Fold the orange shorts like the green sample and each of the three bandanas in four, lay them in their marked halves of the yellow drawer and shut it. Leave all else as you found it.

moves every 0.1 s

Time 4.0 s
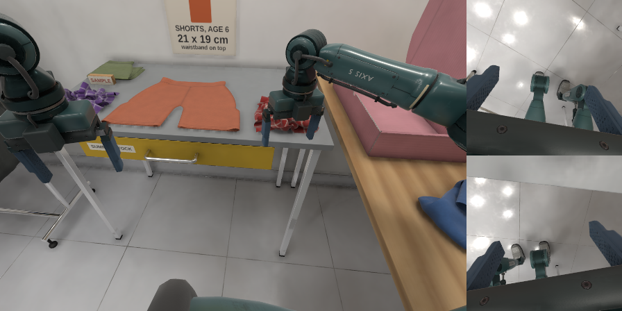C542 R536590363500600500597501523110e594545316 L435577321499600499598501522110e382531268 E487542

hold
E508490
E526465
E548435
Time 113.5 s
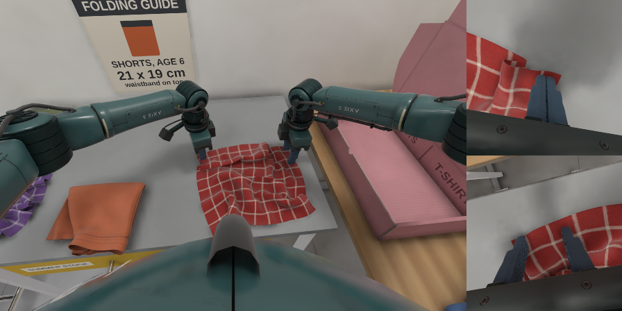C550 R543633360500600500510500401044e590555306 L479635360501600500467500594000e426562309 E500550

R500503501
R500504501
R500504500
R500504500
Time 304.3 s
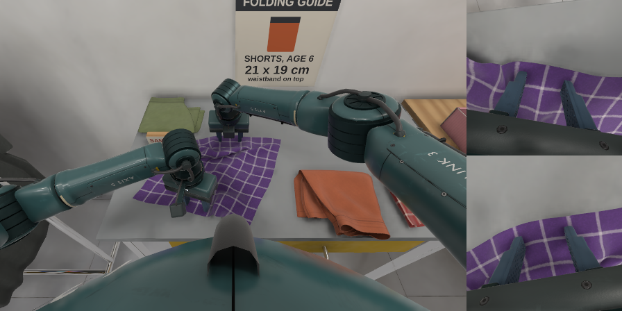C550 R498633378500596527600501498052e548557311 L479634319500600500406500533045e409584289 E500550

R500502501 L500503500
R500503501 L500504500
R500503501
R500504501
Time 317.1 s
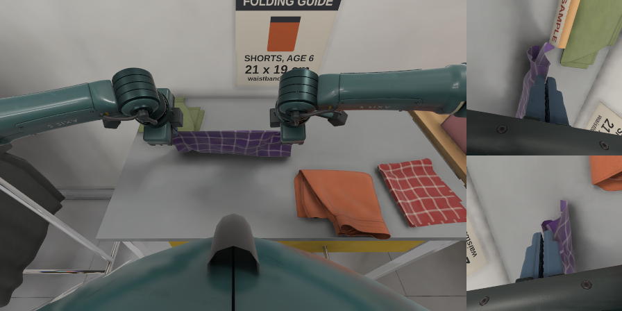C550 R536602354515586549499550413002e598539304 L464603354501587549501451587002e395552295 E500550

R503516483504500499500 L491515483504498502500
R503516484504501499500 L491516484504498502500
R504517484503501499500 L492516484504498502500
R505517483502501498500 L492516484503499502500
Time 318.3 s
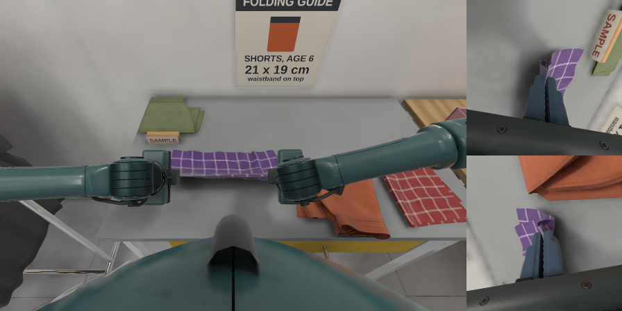C550 R534621333511580559499560420002e599552302 L462622333501581559501441581002e389563286 E500550

R505519485501501498500 L493519487502498502500
R506517487501501498500 L494516489e500499501
R506514490501501498500 L497514490501499501500e506479517
R506513492501501499500 L497512492501499501500e515460532
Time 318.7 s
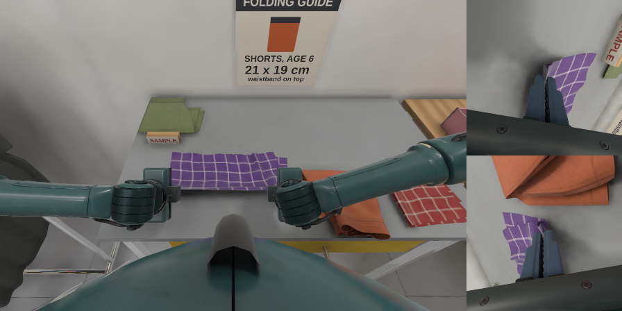C550 R534627328511579561500561421002e598556302 L463628327501580560501439580002e390561288 E500550

R506512493 L496511493e524454537
R505509494 L493508495501498502500e527459532
R505506497500500498500 L492505498e518476518
hold
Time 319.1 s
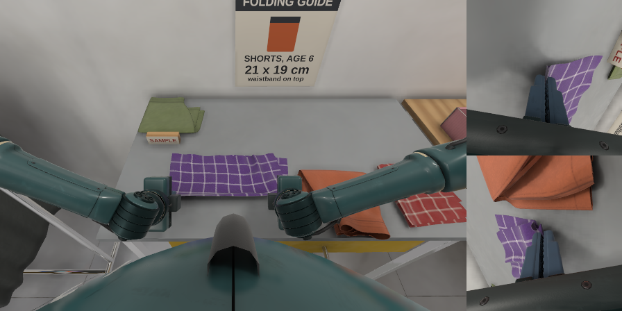C550 R534630325510578561499562421002e597559301 L462631325501579562501438579002e399546300 E500550

R506502500500501498500
R506502500
R506502499
R505502498 L496501500500498502500
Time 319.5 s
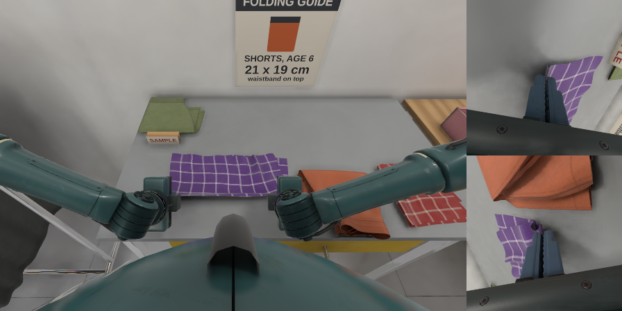C550 R534630325510578562500562421002e597559301 L462631325501579561501439579002e399545300 E500550

R504502497499502497500 L498501499500497502500
L498502499
hold
R504502500
hold
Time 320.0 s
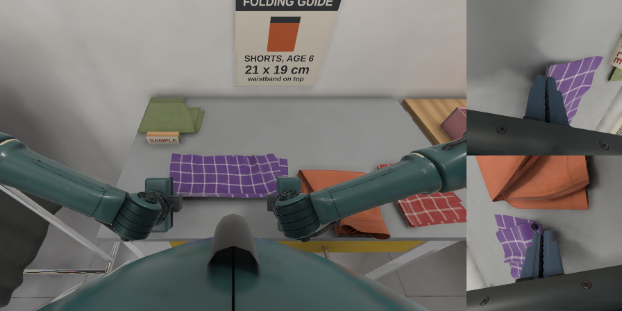C550 R534630325511578561500561421002e597559301 L462631325499579561500439579002e400546301 E500550

R500500500500500500500 L500500500500500500500
hold
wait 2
R500500500500500500500 L500500500500500500500
hold
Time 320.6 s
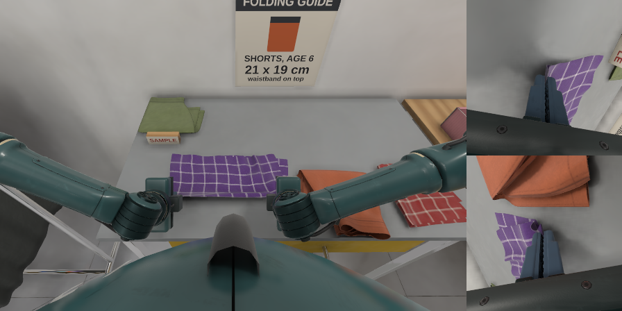C550 R533630325510578561499562421002e597559301 L463631325500579561500439579002e400546301 E500550

hold
hold
R501501500500500499516 L499501500500500500516
hold
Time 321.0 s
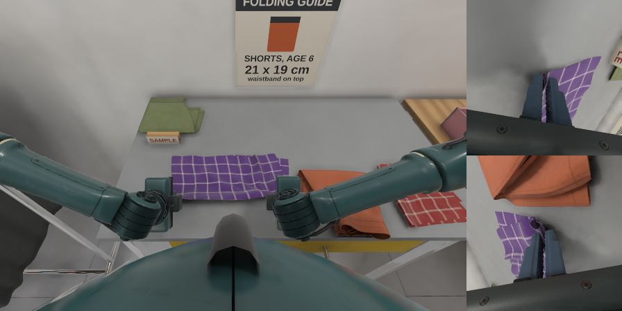C550 R533630325511578561499562421010e597559301 L462631325500579561500439579011e400546300 E500550

L501500500
R500501499
L501500500
hold
hold
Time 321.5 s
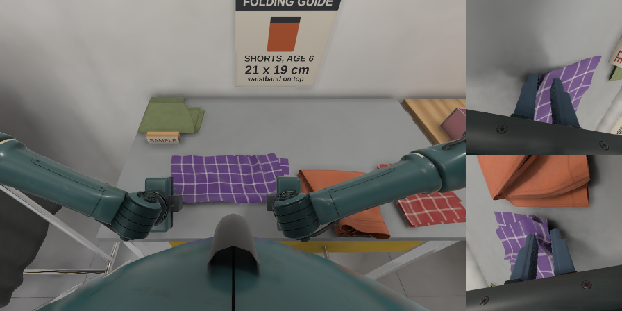C550 R533630325511578561499562421018e596559301 L463631325500579561500439579018e400546300 E500550

R503503491500500498500 L499501491501499501500e515489511
R505504482499500498500 L497502483e533473522
R504501480498500499500 L496499483500499501500e527474518
R502497484497500500500 L496495486498499501500e505491503
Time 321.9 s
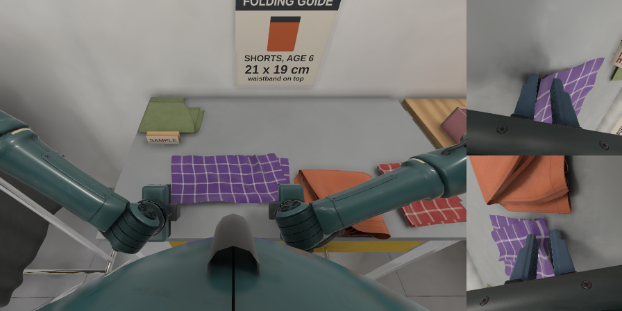C550 R534630319512579560500561421018e596561301 L461631320499579562500438579018e409538306 E500550

R500489488496499501500 L497488488495500500500e488496493
R500483491495499501500e504492498 L498484490494500500500e482494490
R500487495496500501500e504492500 L500487494e488495493
hold
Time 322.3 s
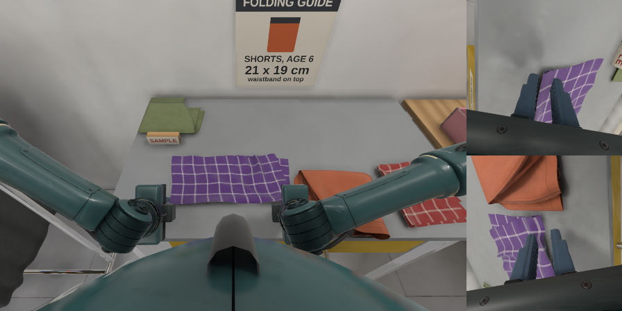C550 R535626315511582556500556417018e599558300 L461626315498582557500443582018e403537303 E500550

hold
hold
R500497501498498500540 L500497503498498500540
R500493502496495500540 L500492506496496499540e494496495
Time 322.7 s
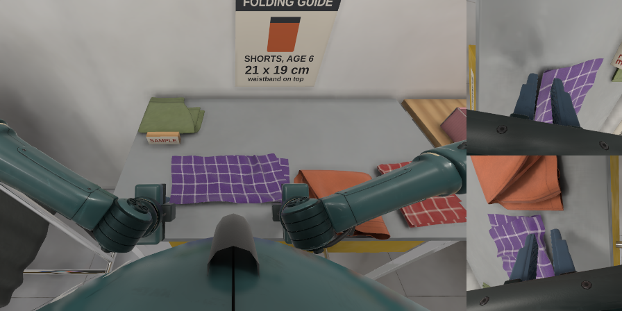C550 R535626315511583555500555417019e599557300 L461626315498583556500444583019e403536303 E500550

R500488504494492500540 L501486510494493498540e489495492
R500485505491489500538 L501483512491491498538e488495491
R499483506489487500500 L502482515490490498500e490494493
R499484506489486500500 L503482516489489497500
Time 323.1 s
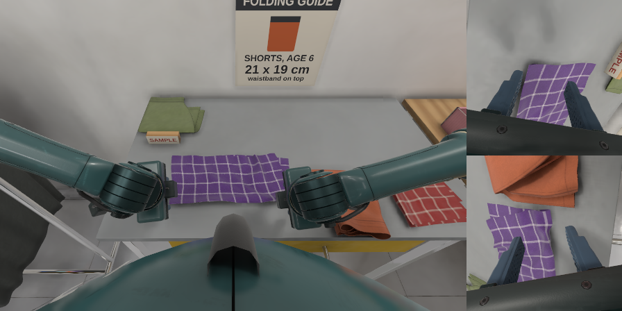C550 R534619317503589545514545412059e605548299 L461618321493589545487454588059e399533300 E500550

R498486506489486500500 L504483516489488497500
R498489505489486501500 L505487515489488497500
R498492505489486500500 L506492515490488497500
R497496505491485499500 L506496515491487497500
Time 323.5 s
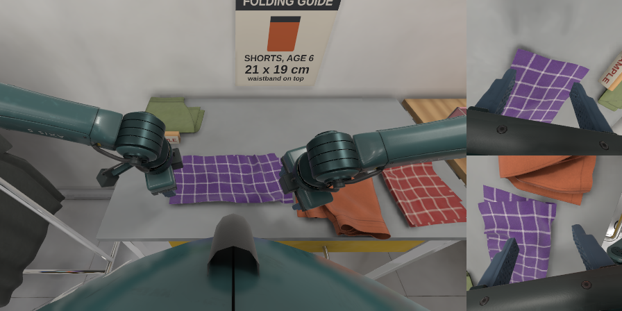C550 R534614319495595530533530411070e609540296 L463613327491595529470470590070e400529301 E500550

R495499504493484498500 L507498516493485496500
R494500503494484497500 L509500516495483496500
R492500503495484497500 L511501516496483496500
R490501503495484497500 L512501516496483496500
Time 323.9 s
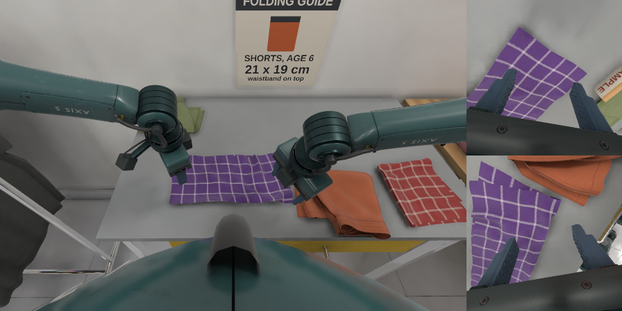C550 R532614320492598521552522417070e607538298 L467613333490598519450479584070e405531304 E500550

R489501503496483497500e485493510 L514501516496483496500
R487501503496483497500e484493511 L515501516496483497500
R486501503495484496500e481497512 L516501516496483497500
R485501503495484496500 L517501516497483496500
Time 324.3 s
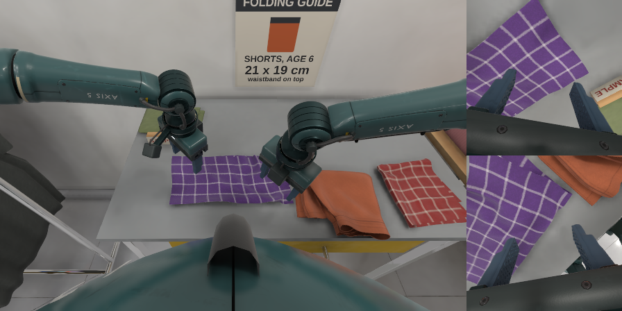C550 R526615322493599511574513433070e600536303 L474613341492599510427487568070e412533308 E500550

R484501503495483497500 L517501515497483496500
R483500503496483497500 L517500515496483496500
R483502502496484497500 L517502513496483496500
R483503503497484497500 L517503513497483497500e518504506
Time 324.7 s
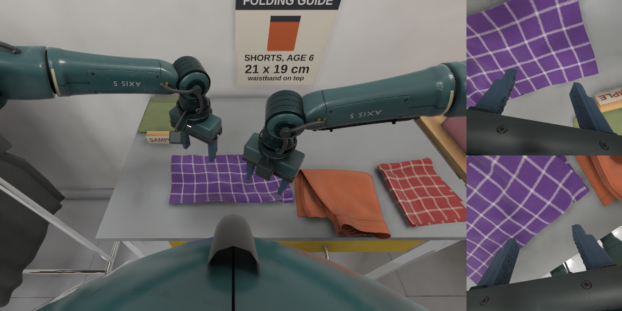C550 R519614323496600503588505453070e591536307 L481613347496600502412495547070e420536311 E500550

R482504503498483498500 L517504511499482498500e519503506
R480505502499482498500 L518506511500482498500
R477507502499482498500 L518509510500482498500
R476508503500482499500 L519510510500483498500
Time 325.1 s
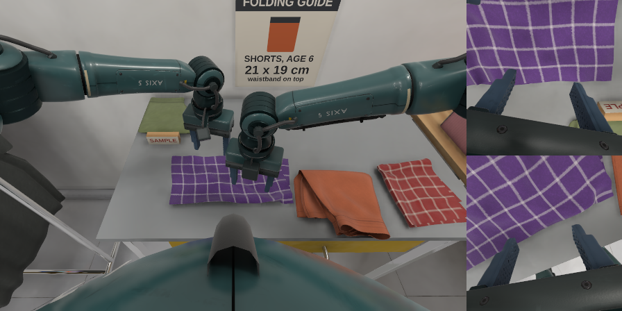C550 R510617324499600500597501477070e581538311 L488617352498600500403498522070e428540313 E500550

R476509503500483499500 L518511508500484499500
R478509503500485499500 L517511507500485499500
R482507502500488499500 L513509505500488499500
R487505501500492500500 L509506504500492499500
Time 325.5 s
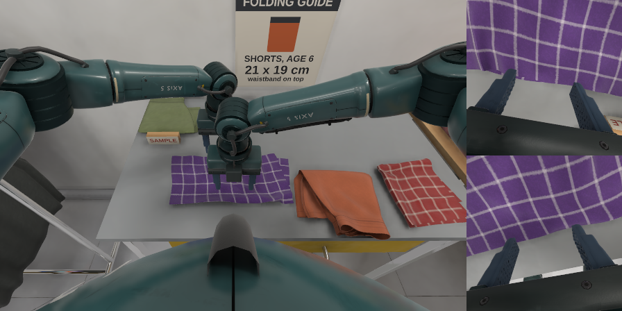C550 R502621325500600500600500498070e571541313 L495621354499600500400499503070e436543314 E500550

R493502500500496500500 L505503502500496500500
L502501501500498500500
hold
hold
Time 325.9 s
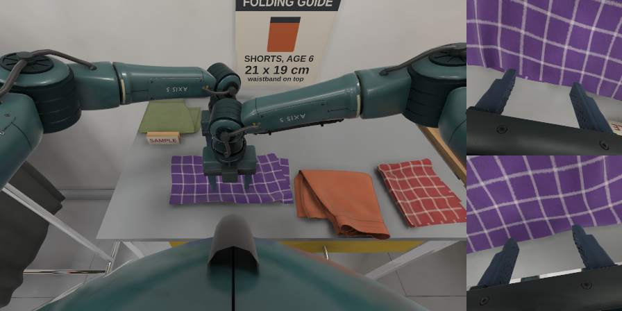C550 R499622325500600500600500503070e569541314 L497622355500600499400500496070e438544314 E500550

hold
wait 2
L499499499
hold
L500500500
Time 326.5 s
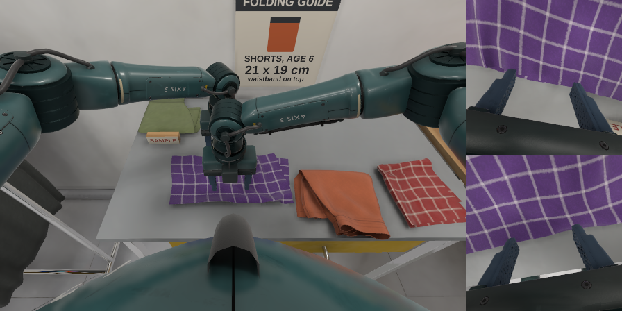C550 R499622325500600500600500503070e569541314 L496622355500600500400500497070e437544314 E500550

hold
R500501500
R501503501 L501503500
R501506501500499500500 L502506501
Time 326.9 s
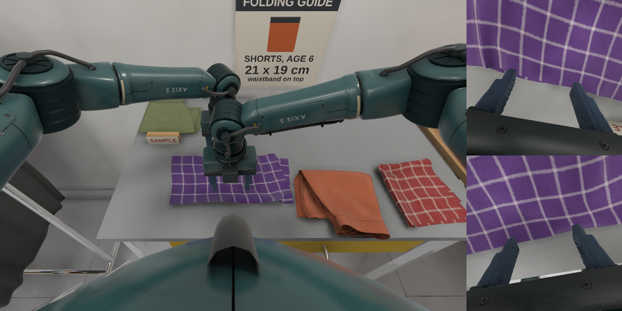C550 R499622325500600500600500503070e569542314 L497622355500600500400500497070e438544314 E500550

R502509500 L502510502
R502512500500499500500 L503512503501499500500
R503514501500499500500 L504515503
R503515501500498500500 L504516503500499500500
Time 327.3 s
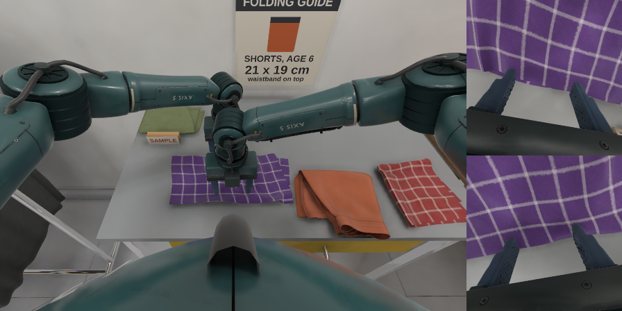C550 R501628325500600500600500505070e569544314 L498628356500600500400500496070e440547314 E500550

R503515500 L504515503500498500500
R503513500501499500500 L504513503
R503510500501499500500 L503511502
R502507500500499500500 L502508501
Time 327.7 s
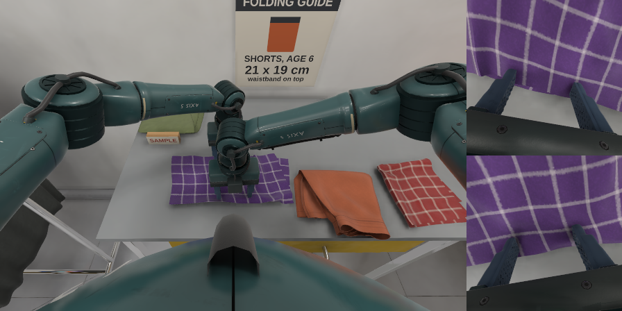C550 R502633325500600500600500507070e570547313 L500633357500600500400500494070e444551314 E500550

hold
R500501500
hold
hold
R500501500 L500501501
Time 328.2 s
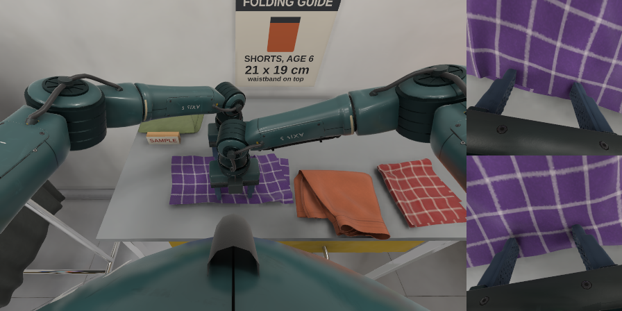C550 R502633325500600500600500507070e570548313 L500634357500600500400500494070e444552313 E500550

R500502500 L500502501
R500503500 L500503500
R500503501 L500504500
R500504501 L500504500
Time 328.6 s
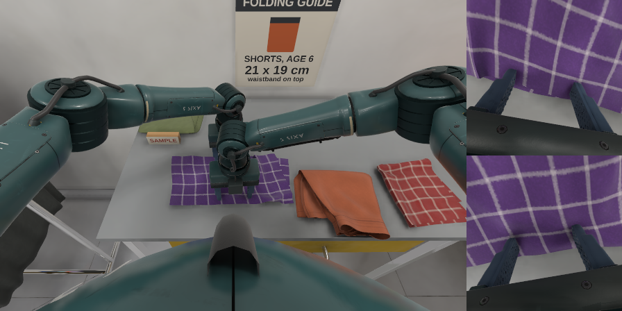C550 R502634326500600500600500507069e569548313 L500635358500600500400500494070e445553314 E500550

R500503500 L500505499
hold
hold
L500504500
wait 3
R501503500500500499497 L500504499500500500497
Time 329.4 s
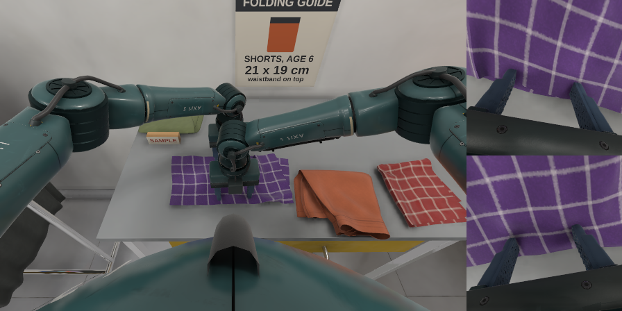C550 R502634326499600500600501507069e570548313 L500635358499600500400499494070e445553314 E500550

L500504499500500500508
R501504500500500499497 L499504500500500499497
hold
R501503500500500499497
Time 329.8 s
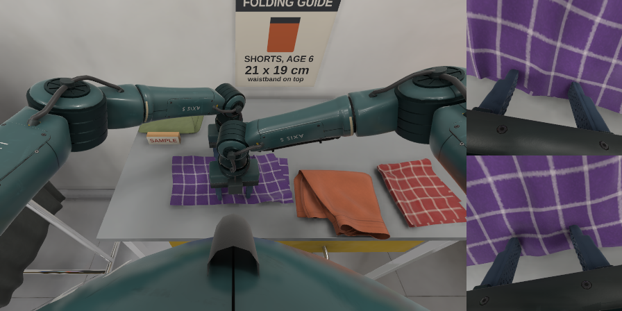C550 R501634326499600501600501507061e570548313 L500635358500600501400500494065e445552314 E500550

L500504500499500500497
R502503500499500499497
R502504500 L500503499500500500497
R501504500500500499497
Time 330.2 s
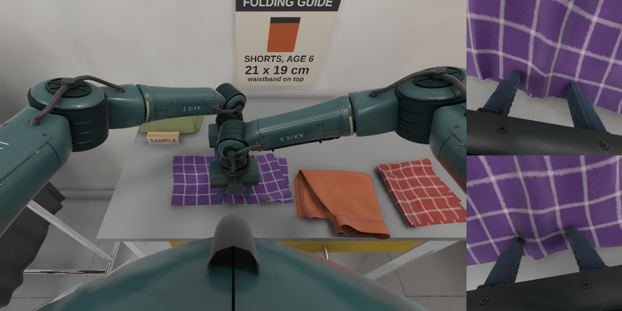C550 R501634326499600500600501507058e570548313 L500635358499600501400499494060e445552314 E500550

L500504500499500499497
R502503500500500499497
L500504499500500500497
R502504501500500499497
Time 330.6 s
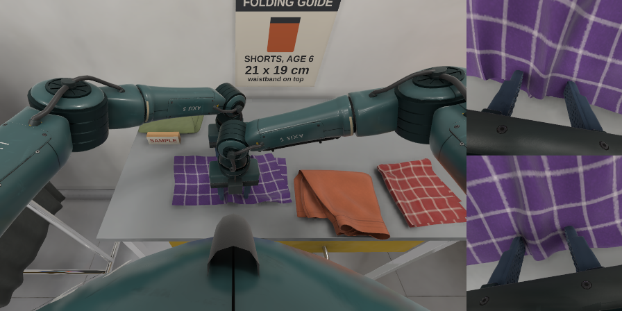C550 R501634326499600500600501507050e570548313 L500635358499600501400499494054e445552314 E500550

L500504500500500500497
R501503500500500499497
L500503499499500499497
R501504500500500499497 L499504499
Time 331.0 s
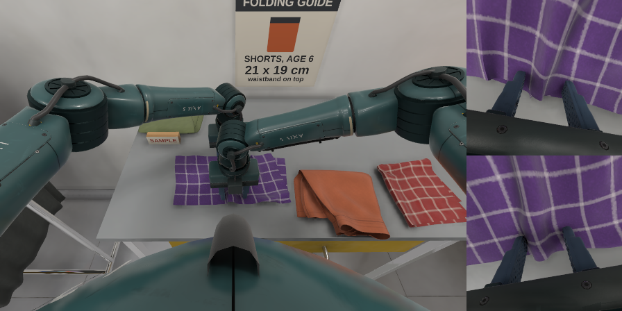C550 R501634326499600500600501507044e569548313 L500635358500600500400500494048e445552314 E500550

L499504500500500500497
R502503500500500499497
L500504500499500500497
R502504500500501499497
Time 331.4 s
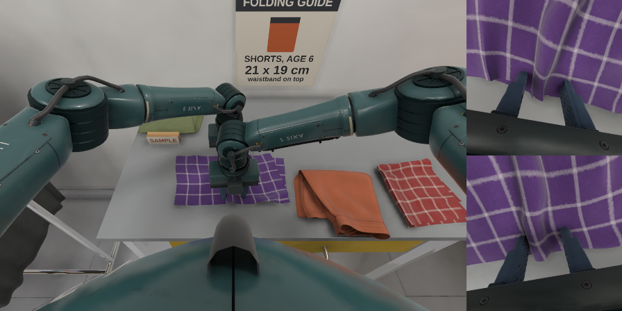C550 R501634326499600501600501507039e569548313 L500635358499600500400499494043e445552314 E500550

L500504499500500500497
R502504500499500499497
L500504499500500499497
R502503500500500499497
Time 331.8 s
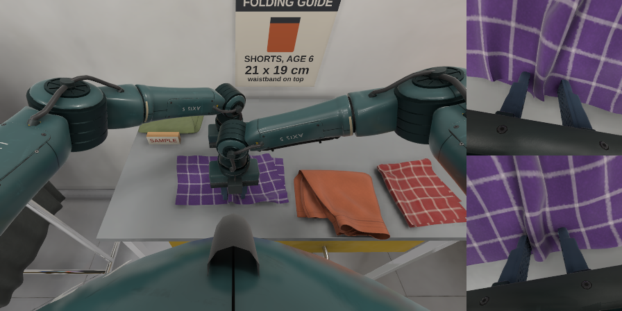C550 R501634326499600500600501507033e569548313 L500635358500600501400500494037e445552314 E500550

L500504500499500500497
R501504500500500499497
L500504499499500500497
R501504500500500499497
